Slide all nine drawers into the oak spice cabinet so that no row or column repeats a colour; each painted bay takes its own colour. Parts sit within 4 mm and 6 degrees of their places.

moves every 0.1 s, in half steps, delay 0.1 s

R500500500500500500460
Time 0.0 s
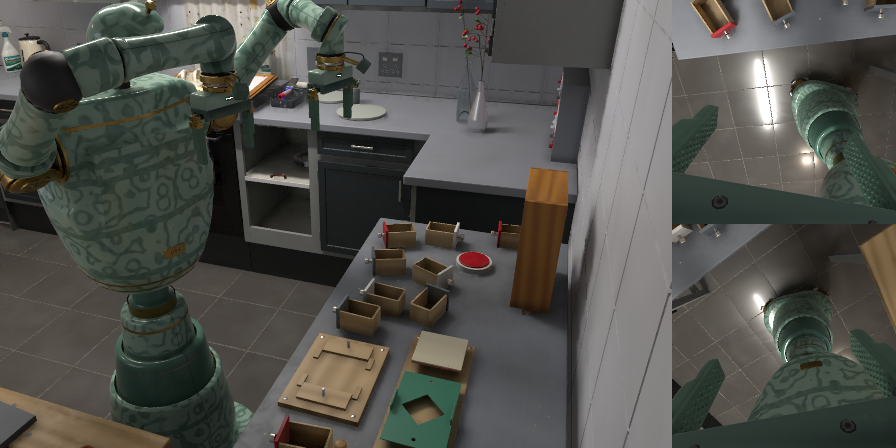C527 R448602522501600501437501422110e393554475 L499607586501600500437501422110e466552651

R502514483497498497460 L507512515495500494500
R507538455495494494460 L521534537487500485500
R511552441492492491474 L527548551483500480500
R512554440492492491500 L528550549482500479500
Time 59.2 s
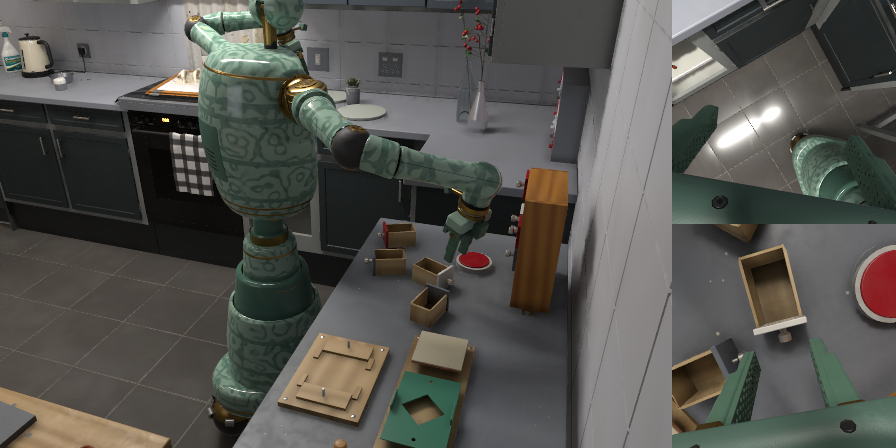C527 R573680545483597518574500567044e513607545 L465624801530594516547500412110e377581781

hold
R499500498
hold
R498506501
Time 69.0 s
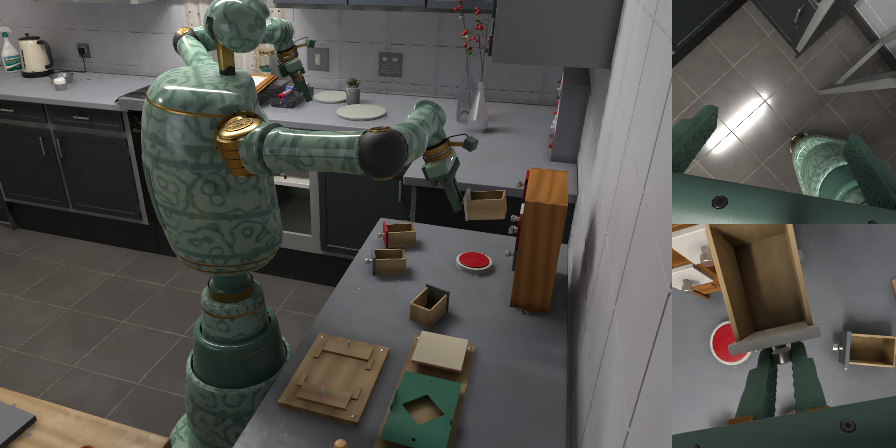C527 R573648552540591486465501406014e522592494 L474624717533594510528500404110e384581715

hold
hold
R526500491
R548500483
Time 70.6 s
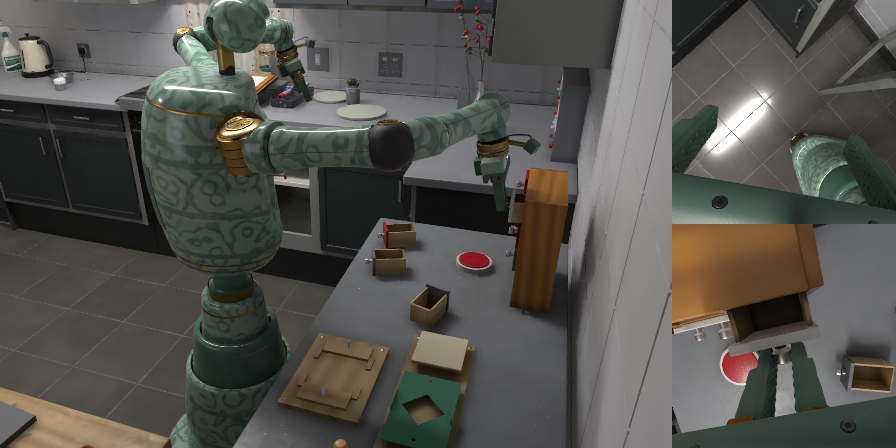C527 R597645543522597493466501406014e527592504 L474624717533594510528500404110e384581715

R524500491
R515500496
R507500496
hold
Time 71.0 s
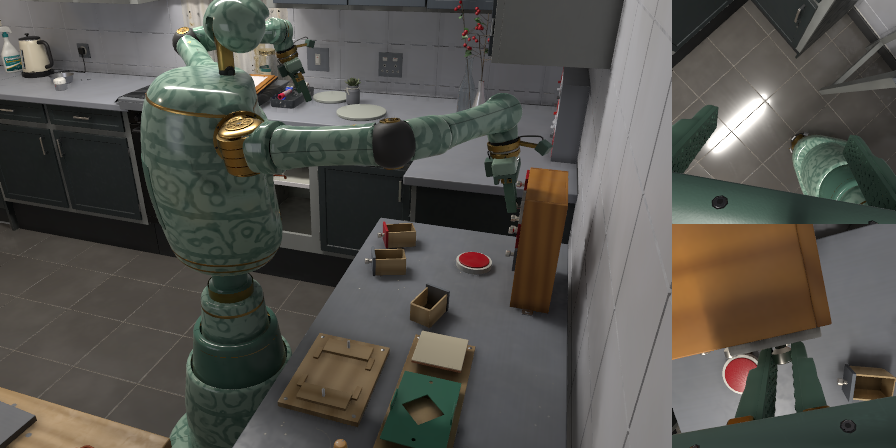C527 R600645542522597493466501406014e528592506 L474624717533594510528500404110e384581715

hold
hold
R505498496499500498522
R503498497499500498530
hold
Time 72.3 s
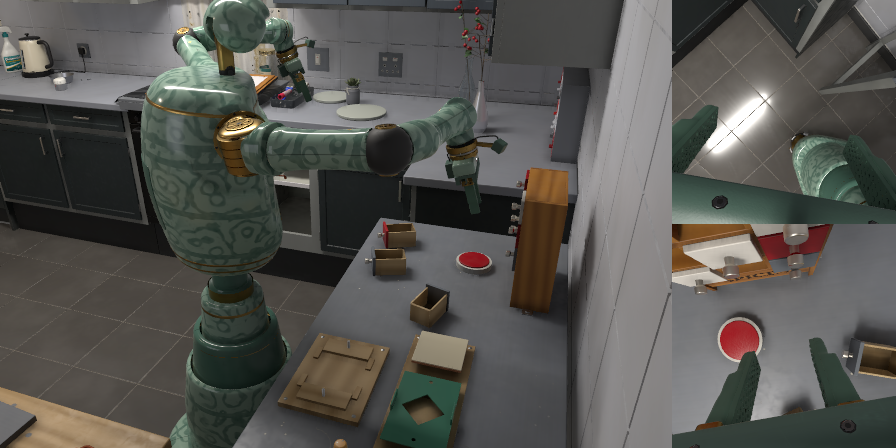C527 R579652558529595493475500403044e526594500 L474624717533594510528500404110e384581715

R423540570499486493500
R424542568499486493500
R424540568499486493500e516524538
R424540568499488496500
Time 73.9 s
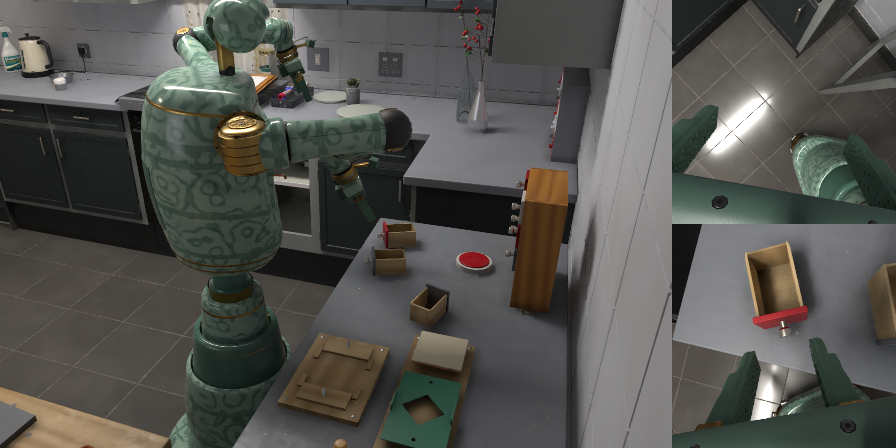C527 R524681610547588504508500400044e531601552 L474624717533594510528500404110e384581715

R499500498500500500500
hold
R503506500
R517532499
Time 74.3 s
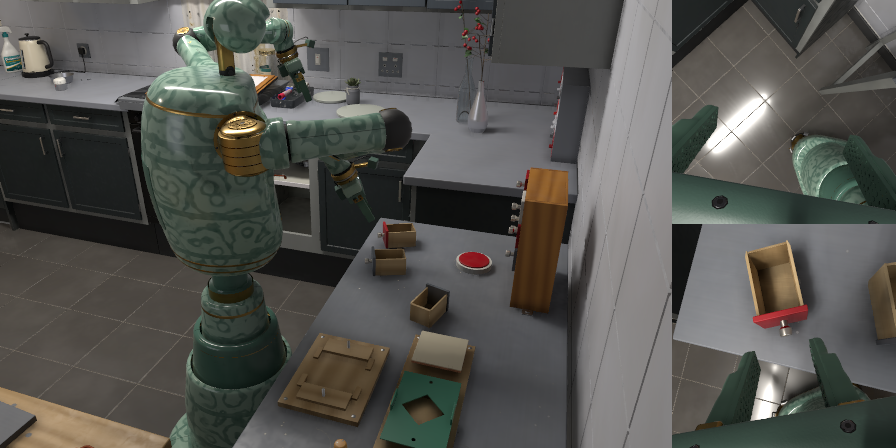C527 R524682610547588504509500400044e531601552 L474624717533594510528500404110e384581715

R533562499
R531572500501500502500
R521564500
R511544501
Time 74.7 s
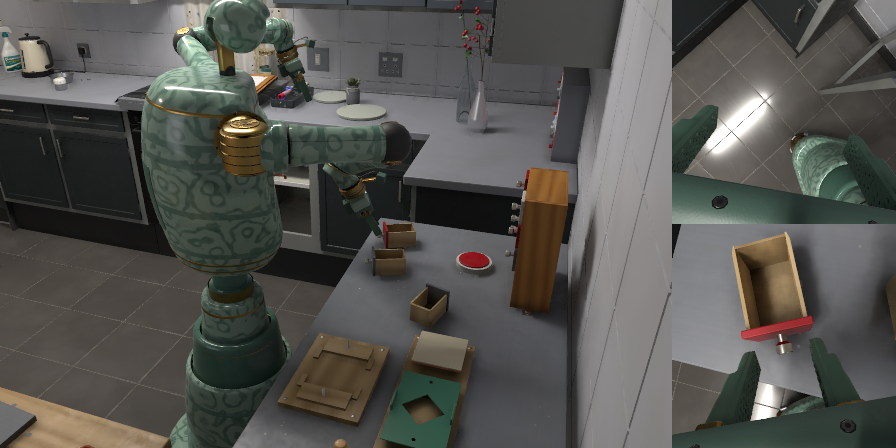C527 R530696610546589504508500400044e531610551 L474624717533594510528500404110e384581715

R504526502
R500512500
hold
hold
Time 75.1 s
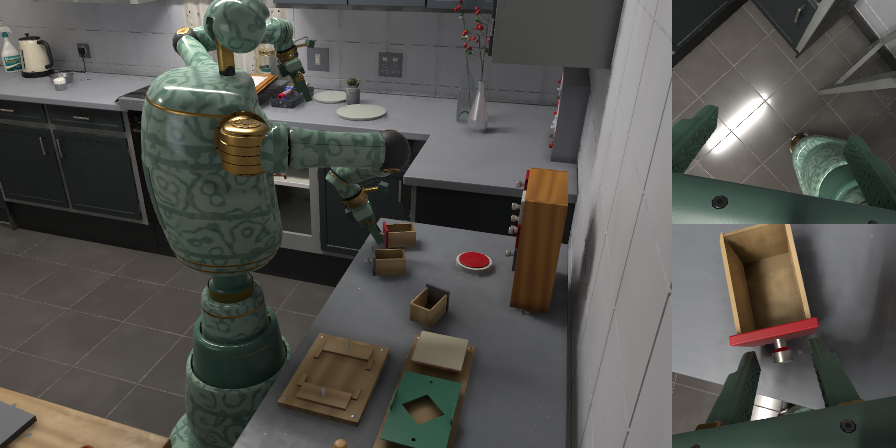C527 R530699610546588504508500400044e531613552 L474624717533594510528500404110e384581715

R499500498500500500460
R500500500500500500460
R500500500500500500460
hold
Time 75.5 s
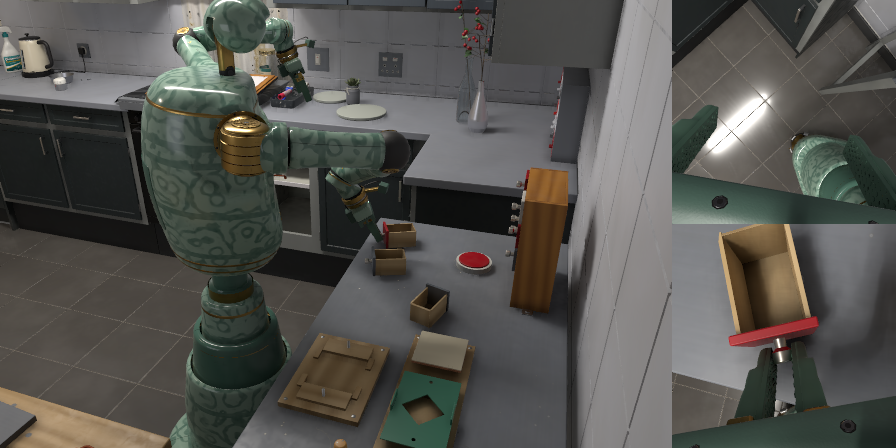C527 R530699610546588504508500400014e531613552 L474624717533594510528500404110e384581715

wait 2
R505476493500502497500
R516454484500506497500e507470481
R540450464501512494500e511466460
R563458445499518493500e512468443
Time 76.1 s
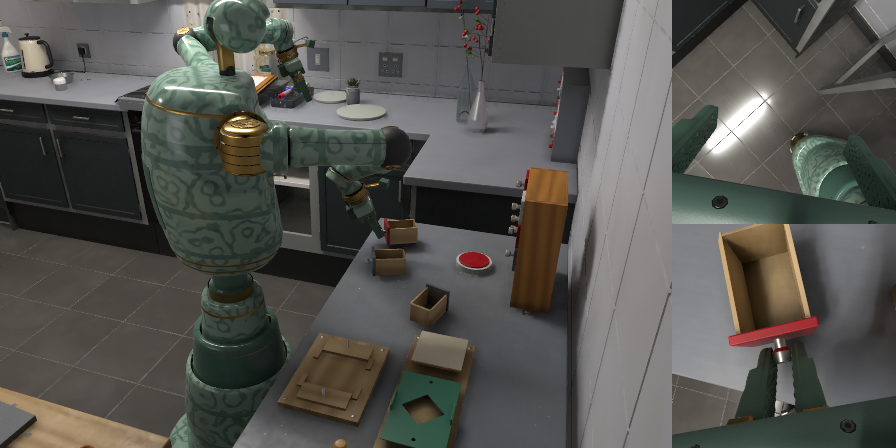C527 R533693608548588503506501400014e532608547 L474624717533594510528500404110e384581715

R577466433499520490500
R580472431499520490500
R579476429499520490500
R579476429498520491500
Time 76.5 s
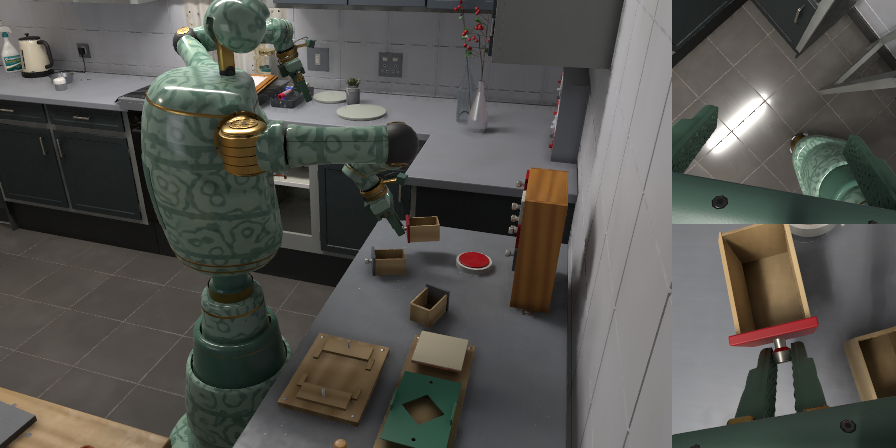C527 R549687594553585496492501400014e533602534 L474624717533594510528500404110e384581715

R579476429498520491500
R580476431498520491500
R579476432499520490500
R573478434498518491500
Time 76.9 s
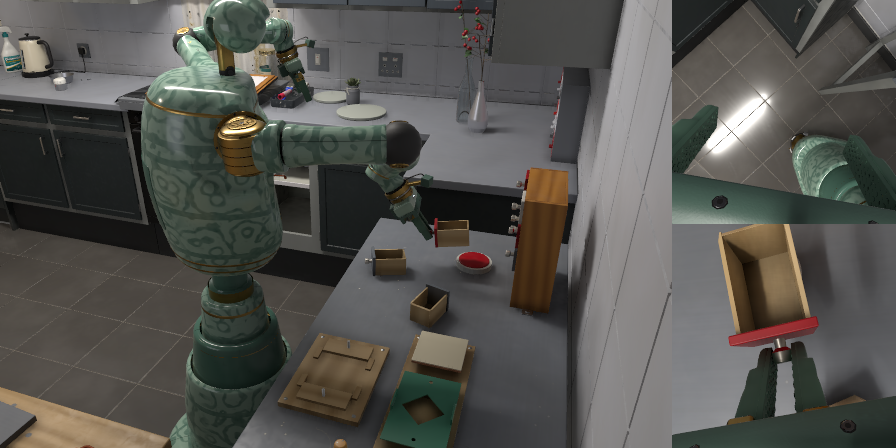C527 R566682579557581487477501403014e533599523 L474624717533594510528500404110e384581715

R562480443498516491500
R548484455498514494500
R528490474499508496500
hold
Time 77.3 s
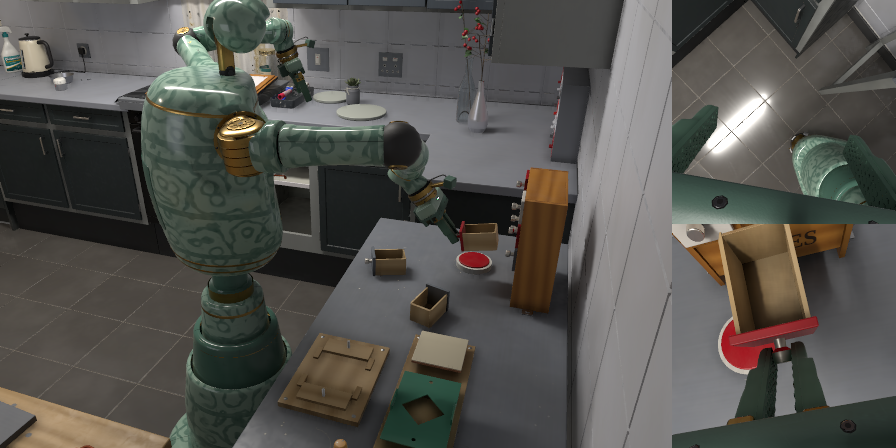C527 R578678568559578480466501406014e532598519 L474624717533594510528500404110e384581715

hold
hold
hold
R524502491
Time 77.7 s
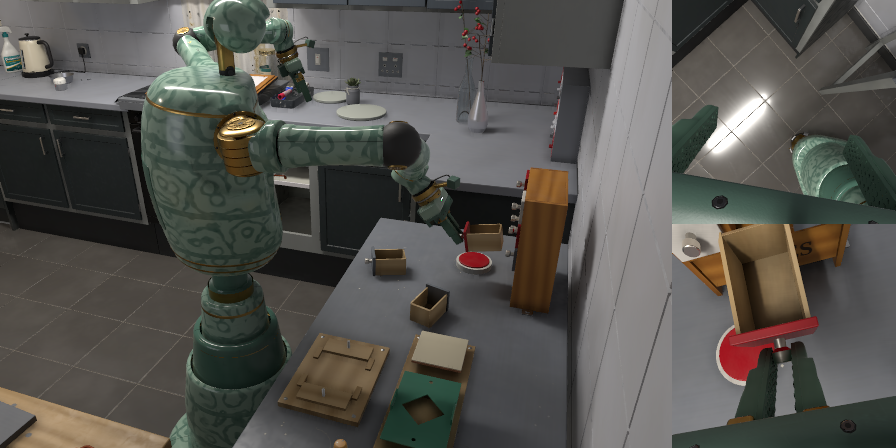C527 R579678567559578479466501406014e532598519 L474624717533594510528500404110e384581715

R546504483500502500500
R546506483
R532504489
R520504493500500500500
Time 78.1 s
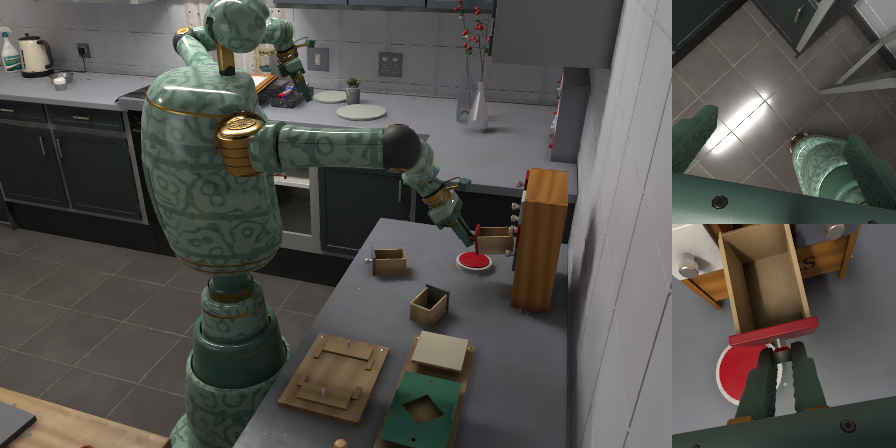C527 R586679564559578479465501406014e532600518 L474624717533594510528500404110e384581715

R515502496503500503500
R516494494503498510500
R522484492506498516500
R529478488507500518500
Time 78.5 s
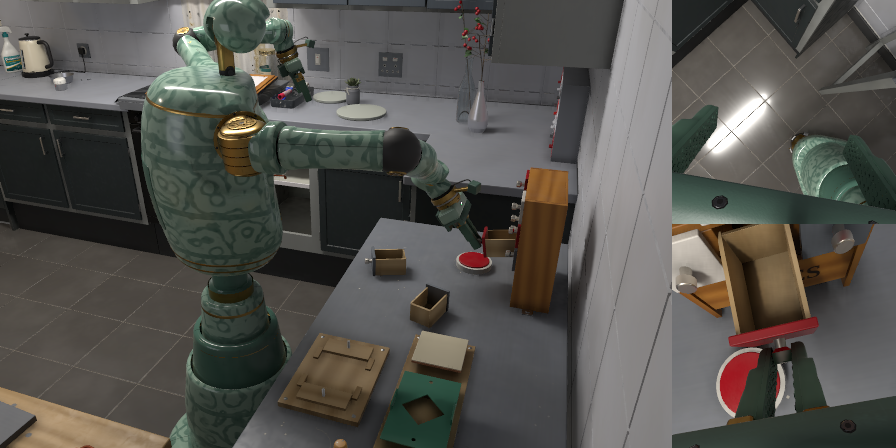C527 R590679563555581481466501406014e532600517 L474624717533594510528500404110e384581715

R537480485507502518500
R547486482504500515500
R553492482503500510500
R547496484
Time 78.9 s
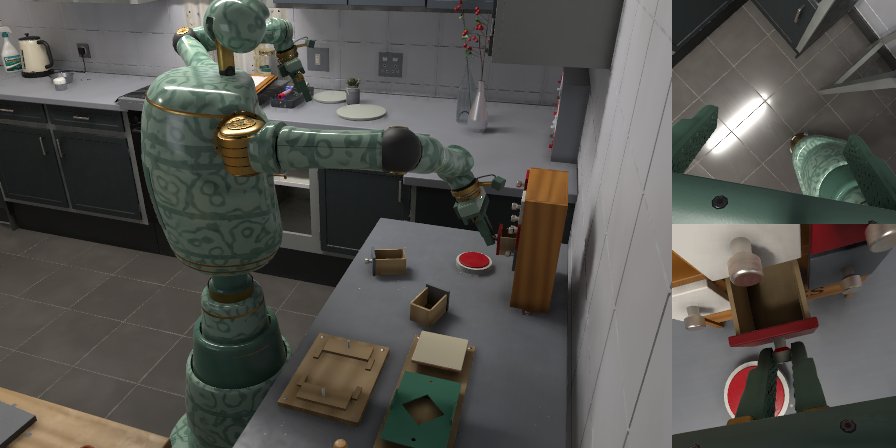C527 R599676560544588484465500406014e532600518 L474624717533594510528500404110e384581715

R535498489
R522500492
R515498493
R507498496
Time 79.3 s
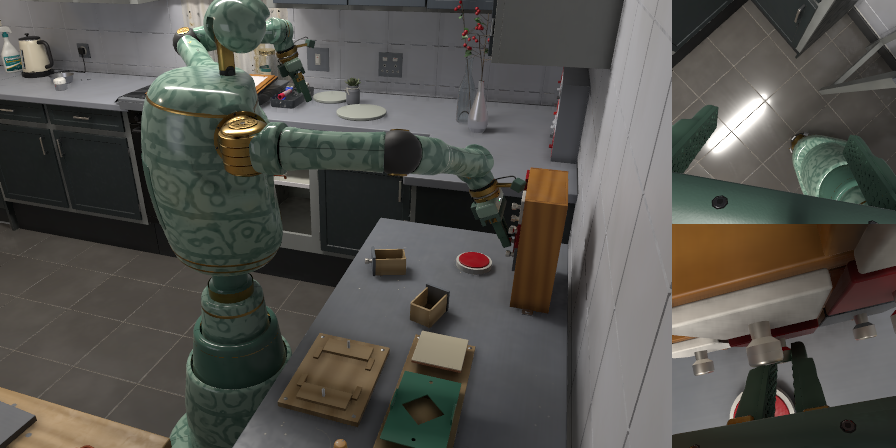C527 R606676557543589484465500406014e532602520 L474624717533594510528500404110e384581715

hold
hold
R502498499500500500522
R502498499500500500530
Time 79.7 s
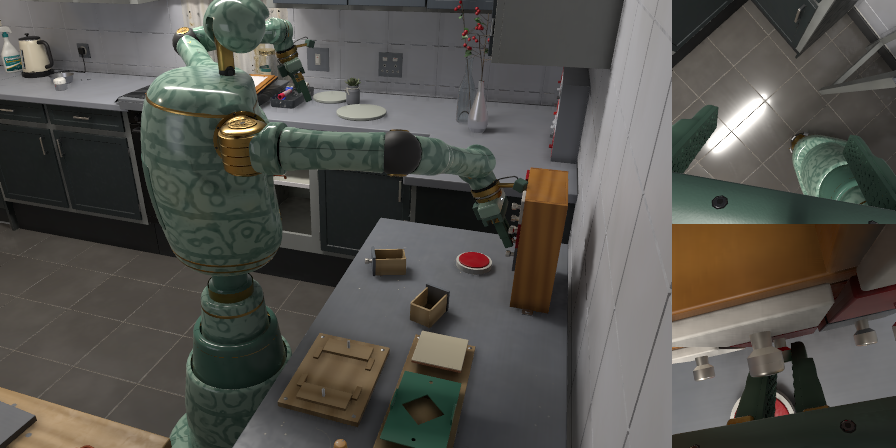C527 R606676557543589484465500406016e532602520 L474624717533594510528500404110e384581715

hold
R498500501
hold
R494498502
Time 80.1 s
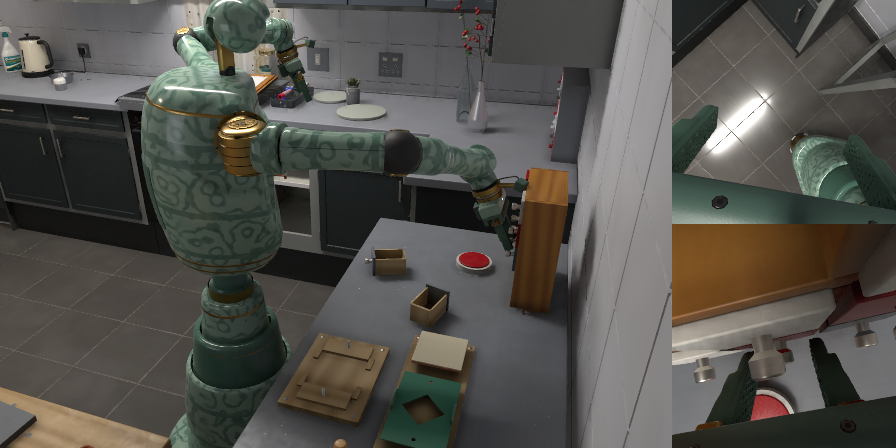C527 R607676557543589484465500406044e532602520 L474624717533594510528500404110e384581715

R471496509
R442492515
R425494508499506498500
R424500496499518498500
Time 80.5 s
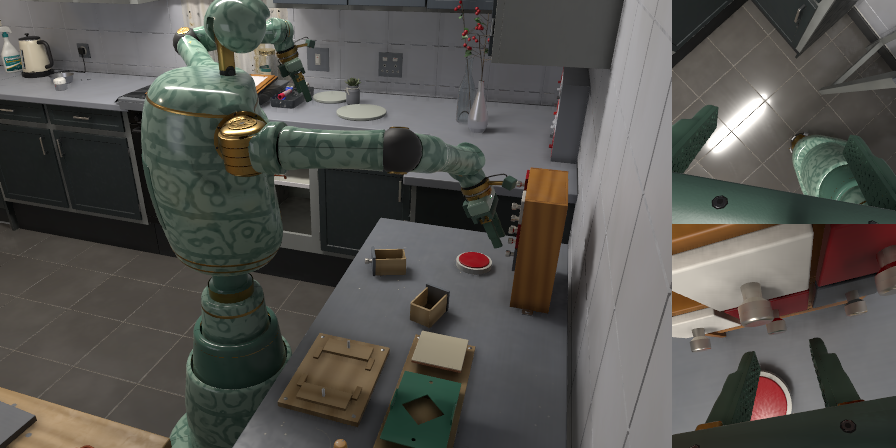C527 R597675560544588484464501407044e531599516 L474624717533594510528500404110e384581715

R442504486500536500500
R461506481501550502500
R465506477500564500500
R463506474498574501500
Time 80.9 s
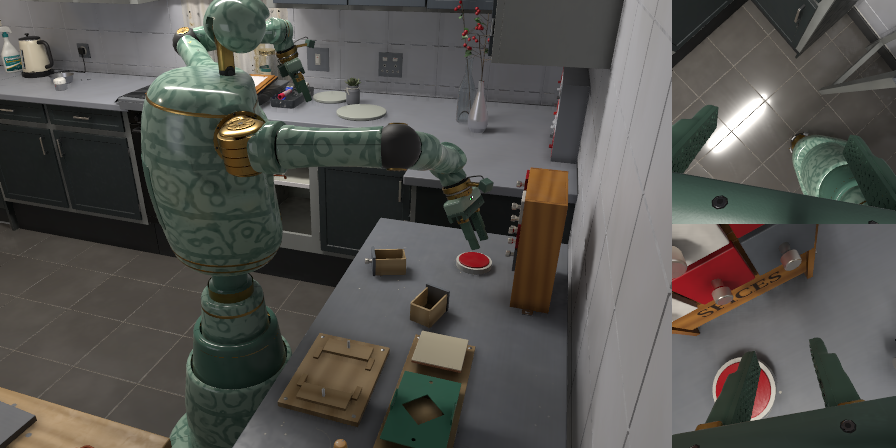C527 R586676556536589470434501425044e532597517 L474624717533594510528500404110e384581715

R461506472498578501500
R460508471500580500500e504518517
R462510470500580500500
R462510470498578501500
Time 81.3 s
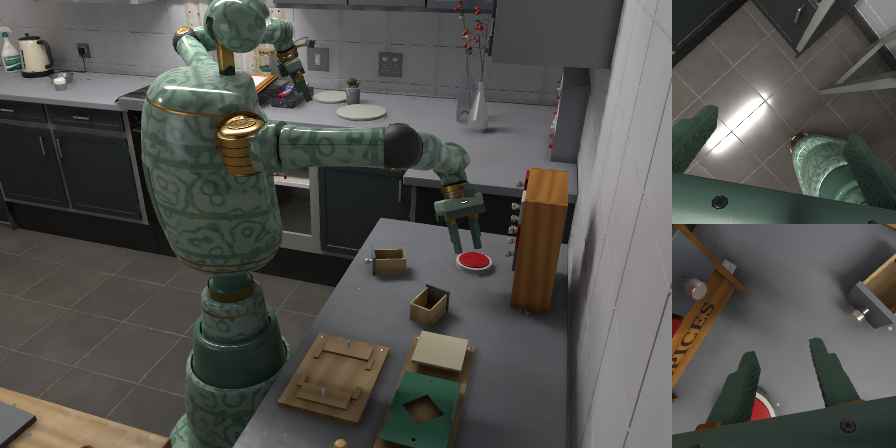C527 R578678550513589456404501473044e532600520 L474624717533594510528500404110e384581715

R463508471498578501500
R463508474500578500500
R467508476500574500500
R468508477498568501500
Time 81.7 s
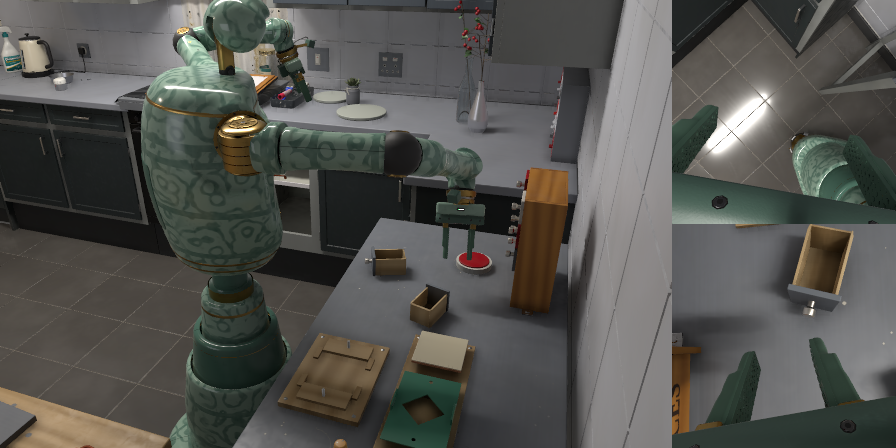C527 R570680544486588456405500530044e532604520 L474624717533594510528500404110e384581715

R473508481500558500500
R480506485500546500500
R488502492500526500500
hold
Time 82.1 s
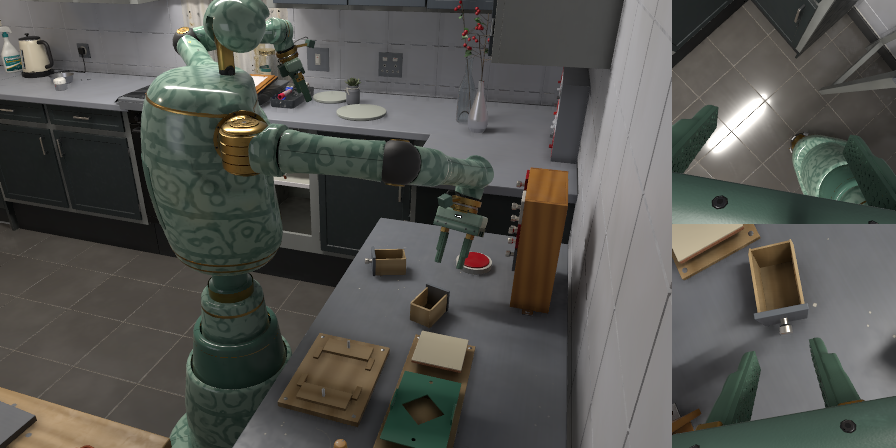C527 R566681541472588462420500560044e532606517 L474624717533594510528500404110e384581715

hold
hold
R487536485
R477572470
R478580471
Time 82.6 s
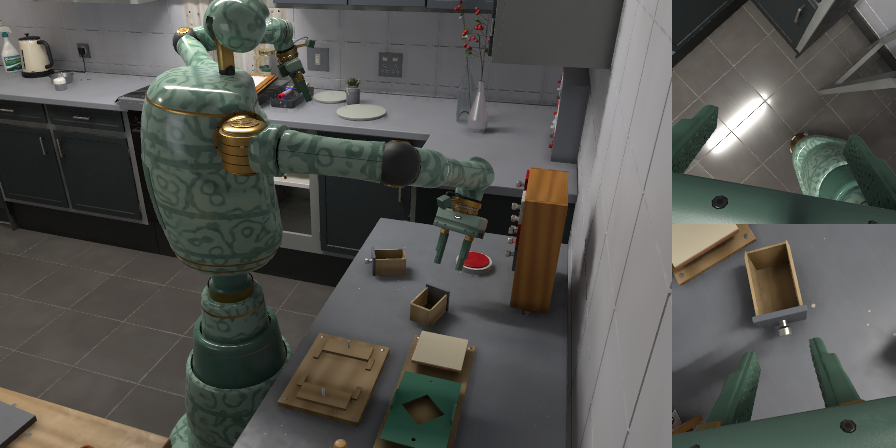C527 R564686539472588462420500560044e531610514 L474624717533594510528500404110e384581715

R487566482502500499500
R494544492
R496526495
R499512498
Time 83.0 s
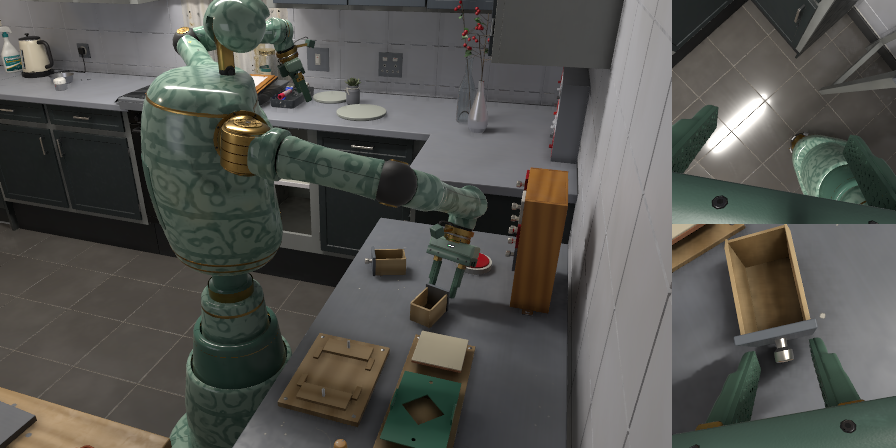C527 R562699536472588463420500560044e530616513 L474624717533594510528500404110e384581715

hold
hold
R498498501500498500460
R497498500500498500460
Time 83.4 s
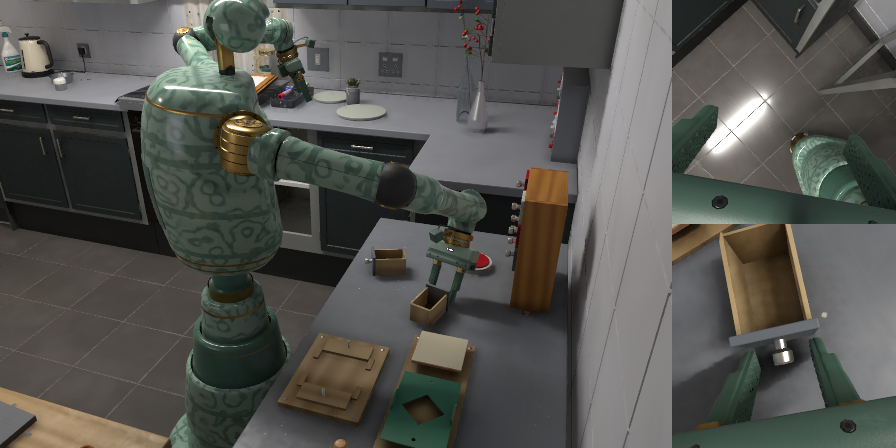C527 R562700536472589463420500560044e530617514 L474624717533594510528500404110e384581715

R499500498500500500470
hold
hold
hold
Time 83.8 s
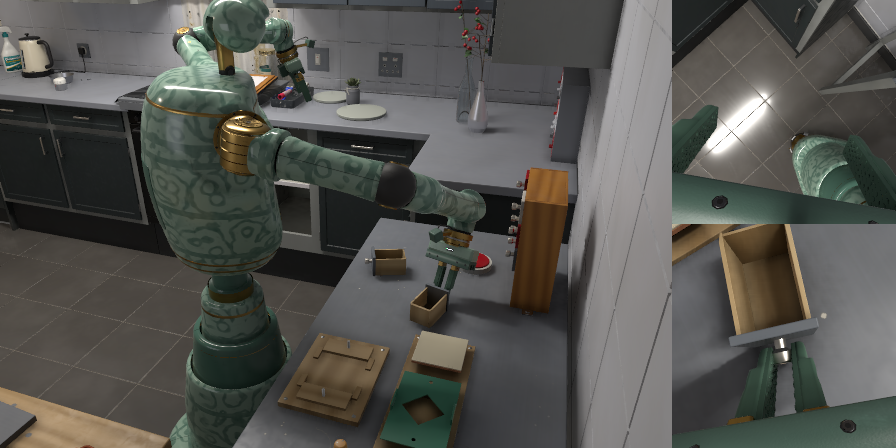C527 R562700536472589463420500560014e530617514 L474624717533594510528500404110e384581715

R498478501500490500500
R499458506498478501500
R497446518497462503500
R491444533494448502500
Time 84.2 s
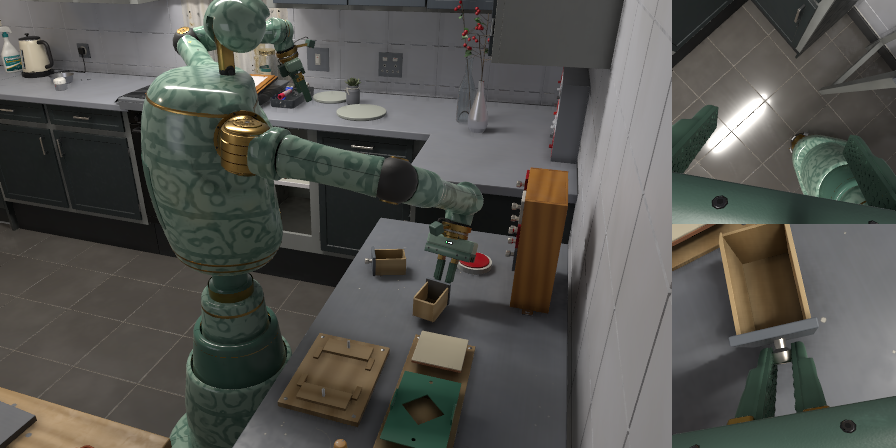C527 R562693537478588458411500546014e530611513 L474624717533594510528500404110e384581715

R489444549491436502500e509458524
R490446560491428502500
R504448567491424502500
R519448573492424499500
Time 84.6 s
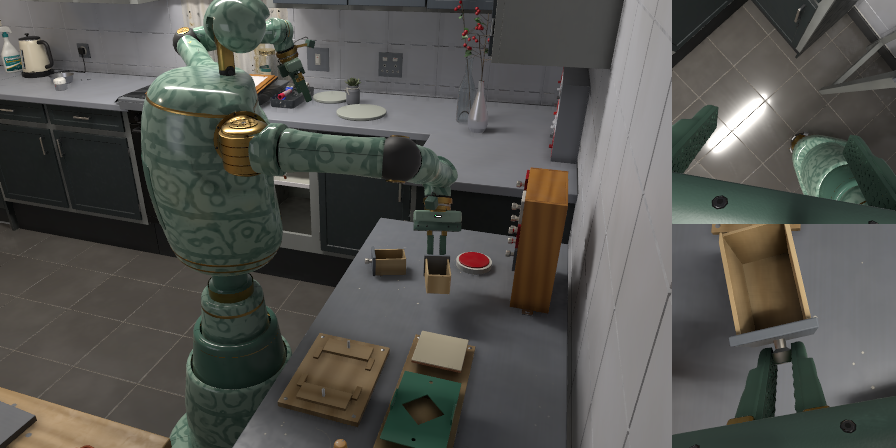C527 R561681550503585448400501496014e532602520 L474624717533594510528500404110e384581715

R534452576492424499500
R546456574493424498500
R553458573495424497500
R557460572493424495500
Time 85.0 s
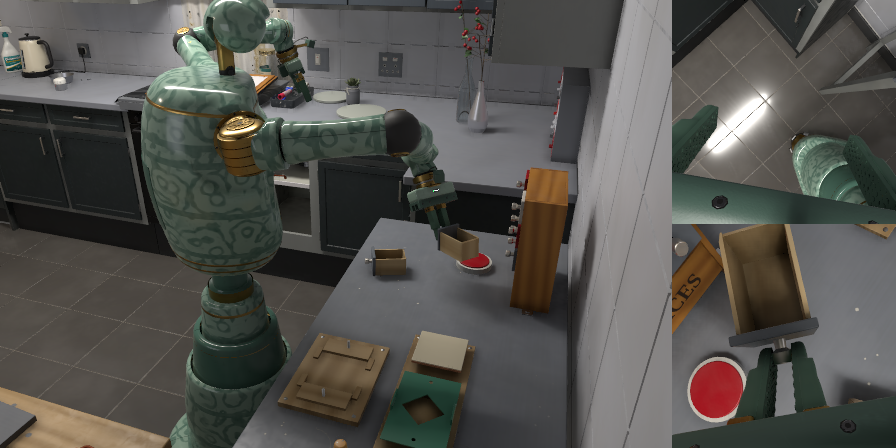C527 R570672566533582453418500443014e533593530 L474624717533594510528500404110e384581715

R558464569495426494500
R555468566498432494500
R547472557498442494500
R536478543499454496500
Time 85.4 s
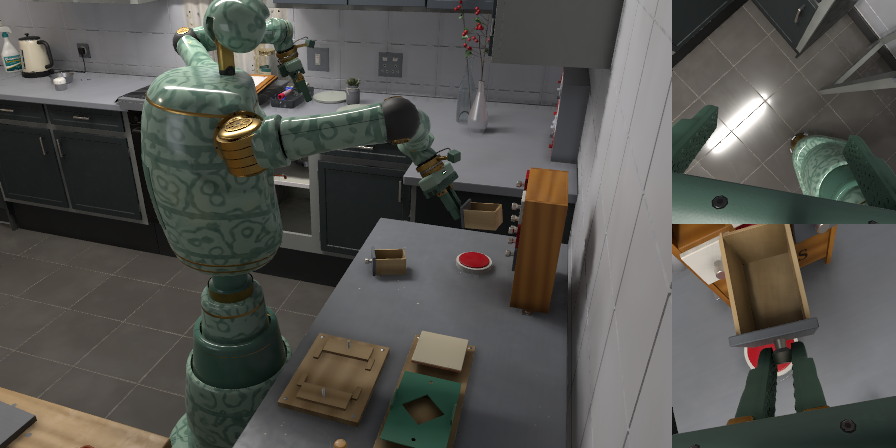C527 R581665579555579473455500410014e532589533 L474624717533594510528500404110e384581715

R521486525500474497500
hold
hold
hold
R525502489
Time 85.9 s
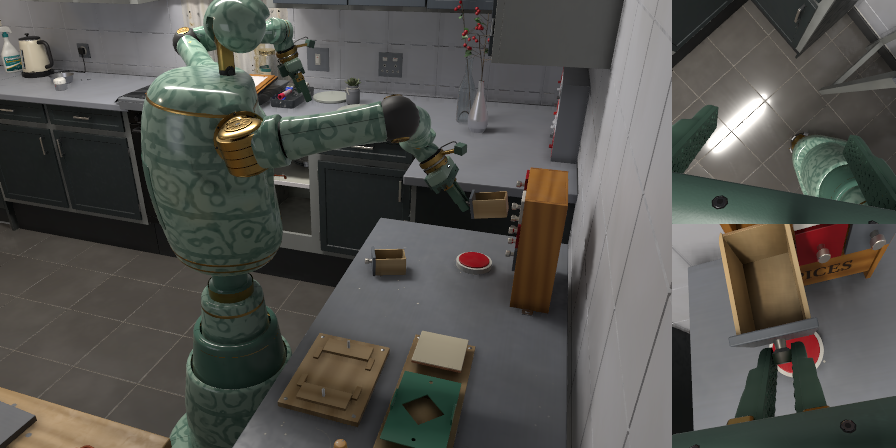C527 R584663583559578479466500406014e532588532 L474624717533594510528500404110e384581715

R548504483
R547504484502500499500
R531504487
R519504492
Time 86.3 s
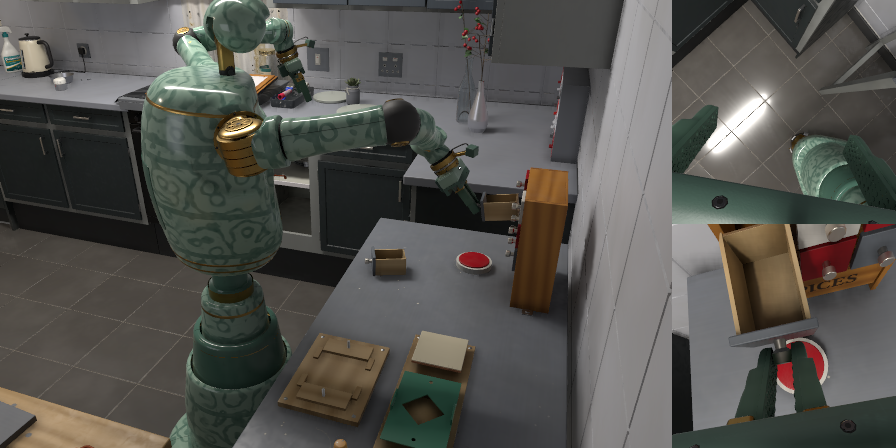C527 R592664580559578479466501406014e533591531 L474624717533594510528500404110e384581715

R513502494501500502500
R516494494503500510500
R522484492506500516500
R529480488507500518500
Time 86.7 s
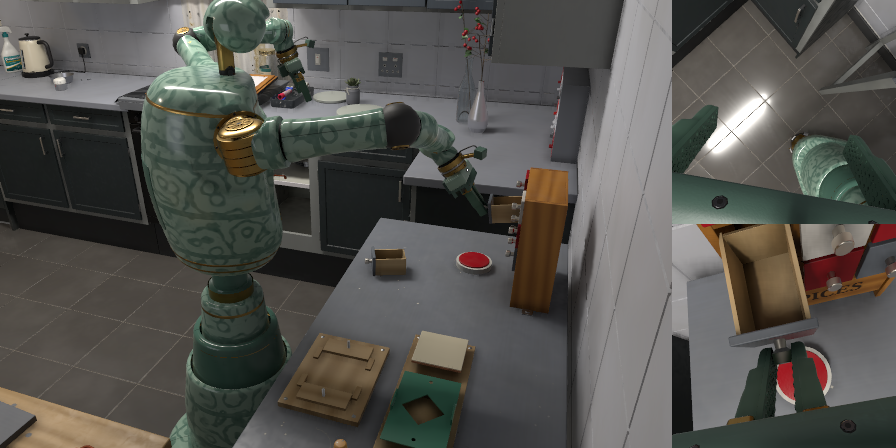C527 R596664578555581481466501406014e533592531 L474624717533594510528500404110e384581715

R537482485507500518500
R547486484504500515500
R553490482502500509500
R547494484503500503500
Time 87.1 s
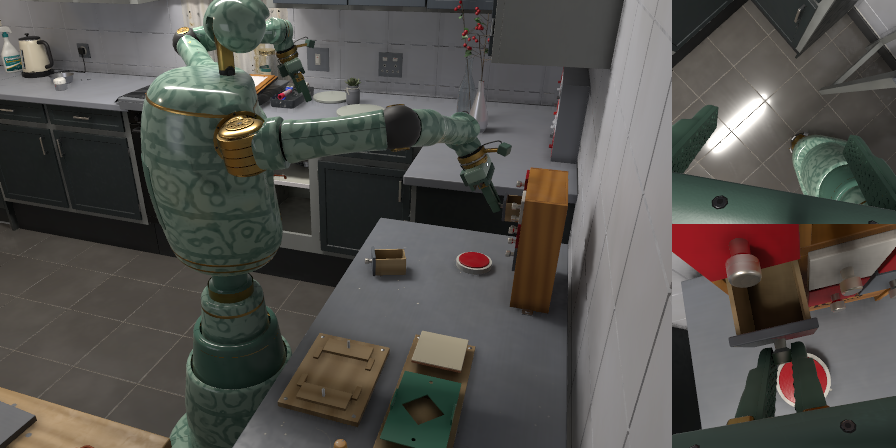C527 R605661575545588484466500406014e533594533 L474624717533594510528500404110e384581715

R534498487
R524498491
R516500494
hold
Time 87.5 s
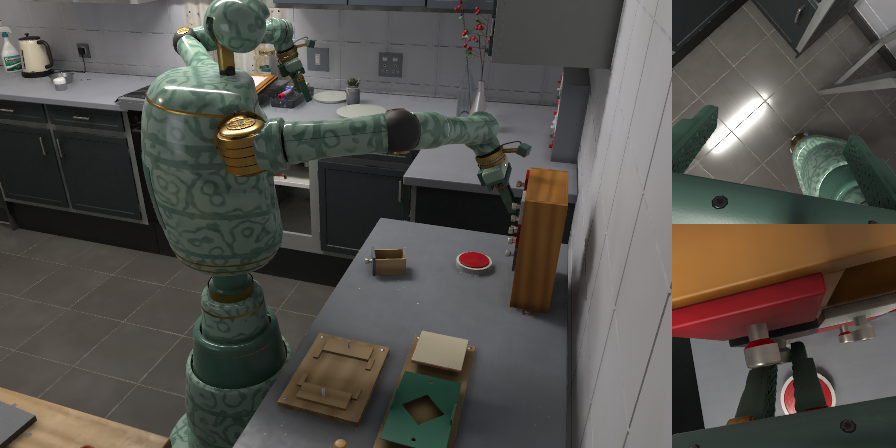C527 R612660573544589485466501406014e533597536 L474624717533594510528500404110e384581715

hold
hold
R502498499499500498522
R502498499500500500530
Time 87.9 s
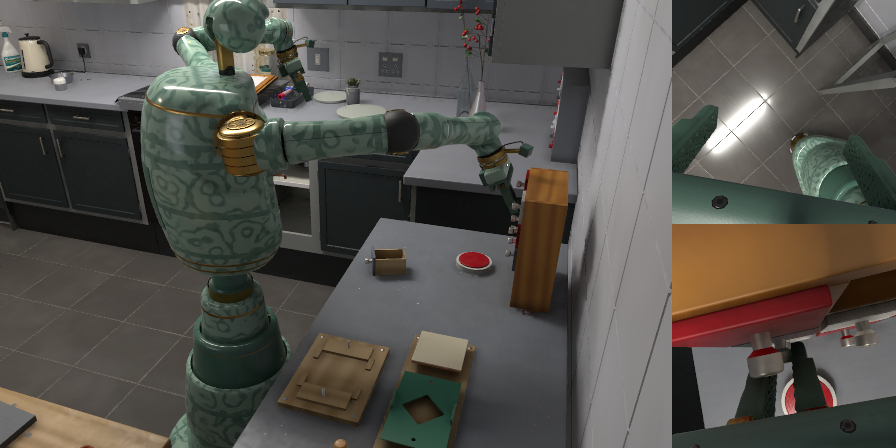C527 R612660573544589485466501406015e533597536 L474624717533594510528500404110e384581715

R500500500500500500500
R493500501
R467498507500498500500
R439498512500494503500
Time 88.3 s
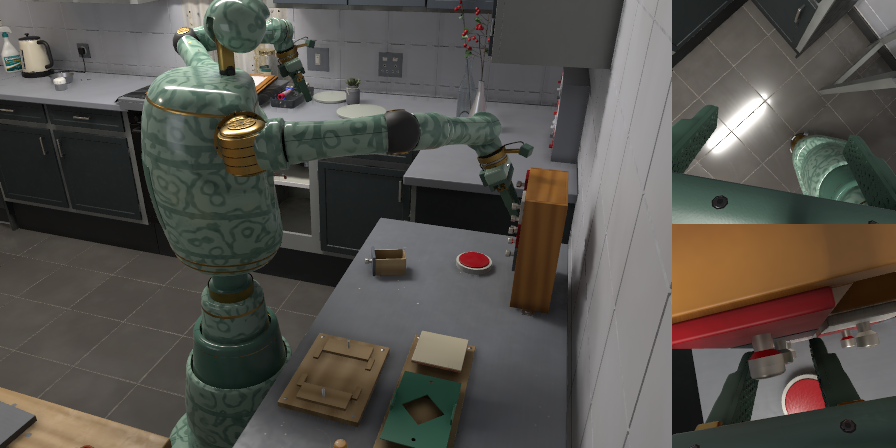C527 R611661573544588485466501406044e533595534 L474624717533594510528500404110e384581715

R412506511502492506500e497480443
R396516506502490509500
R390522503502488509500
R388526500502488509500
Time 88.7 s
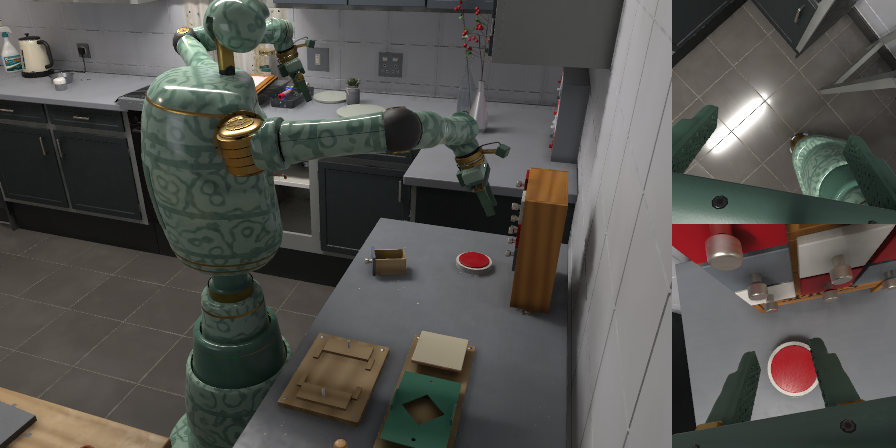C527 R593662575542590489472501404044e532591522 L474624717533594510528500404110e384581715

R387528498502488509500
R388528497501488510500
R388528497501488510500
R388528497501488510500
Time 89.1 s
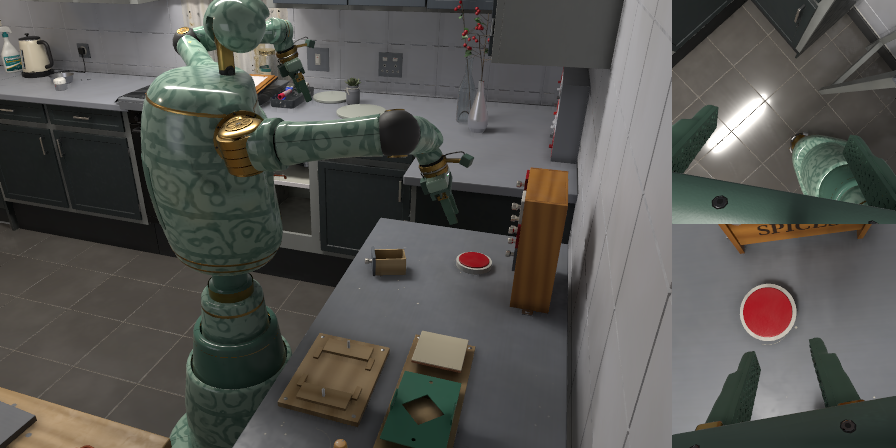C527 R569668575538592493481501402044e530591514 L474624717533594510528500404110e384581715

R387528496501488510500
R387528496501488510500
R387528496501488510500
R390528496501488510500
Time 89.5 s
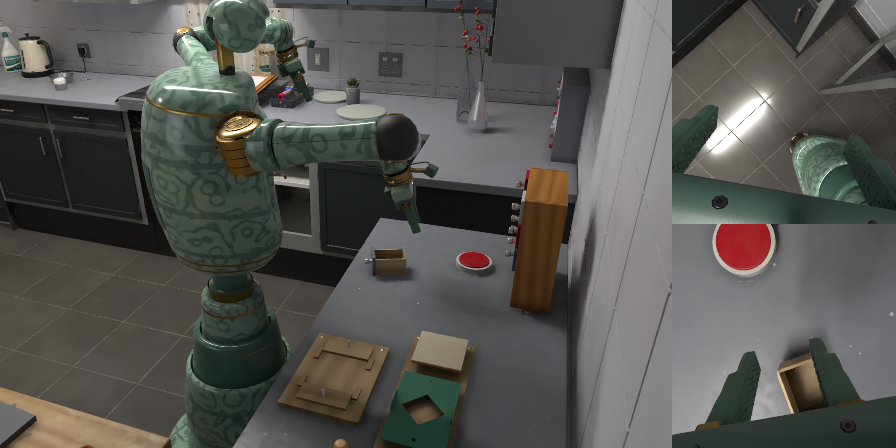C527 R546674575533594497490500401044e529592511 L474624717533594510528500404110e384581715

R390528496501488510500
R392528496499488508500
R404524497499488508500
R422518497499490508500
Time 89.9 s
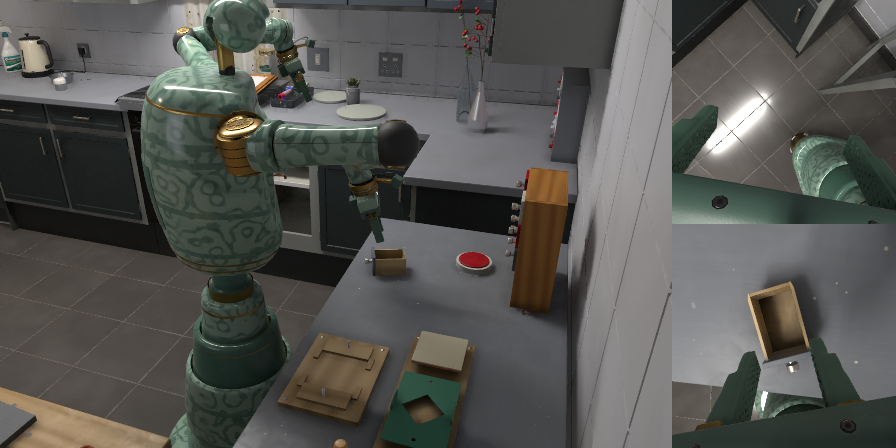C527 R523680574527596500499500400044e531596514 L474624717533594510528500404110e384581715

R455510499
R483504498
hold
hold
